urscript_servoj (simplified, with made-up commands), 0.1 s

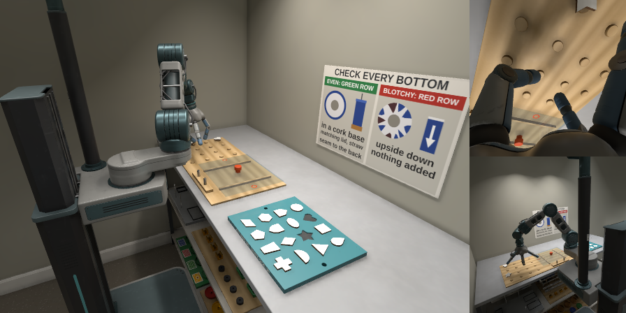R joints -1 -69 26 103 17 50 71, 425 346 92, 18 -7 -98, 95 -24 19, 38, tips 0 -28 158, 124 0 138, 0 28 158, -124 0 138. Torso joints 588. Base. Camera 25 -924 558, 39 83 -40, 90 -43 -1
servoj([-0.0248, -1.2017, 0.4551, 1.7974, 0.2993, 0.8707, 1.2426])
rq_move(195)
set_thumb([0.000, -0.028, 0.158])
set_index([0.124, 0.000, 0.138])
set_middle([0.000, 0.028, 0.158])
set_ring([-0.124, 0.000, 0.138])
set_torso([0.588])
set_base([0.000, 0.000, 0.0000])

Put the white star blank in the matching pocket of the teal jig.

servoj([-0.1977, -1.0915, 0.5976, 1.5850, 0.3571, 0.9324, 1.2740])
set_thumb([0.000, -0.029, 0.158])
